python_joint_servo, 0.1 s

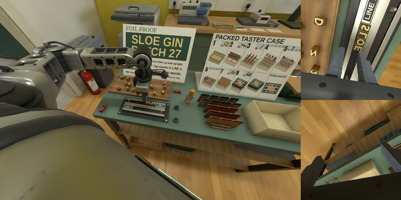R joints 154 85 -128 128 -70 107 -135, 285 -339 256, 0 0 -100, 0 100 0, 110. L joints 64 59 -73 121 -105 91 -8, 368 230 65, 1 0 -100, -92 -38 -1, 25. Torso joints 407. Base. Head 31 52. Camera 104 39 453, 53 32 -79, 52 -85 0
right.servo_j([2.696, 1.488, -2.236, 2.242, -1.215, 1.875, -2.363])
right.gripper.move(0.110)
left.servo_j([1.114, 1.036, -1.281, 2.108, -1.827, 1.590, -0.142])
left.gripper.move(0.025)
torso.move(0.407)
base.move(0.000, 0.000, 0.000)
head.move(0.550, 0.907)

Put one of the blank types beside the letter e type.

right.servo_j([2.696, 1.487, -2.237, 2.242, -1.215, 1.874, -2.363])
left.servo_j([1.134, 1.033, -1.254, 1.956, -1.793, 1.592, -0.188])
head.move(0.549, 0.907)
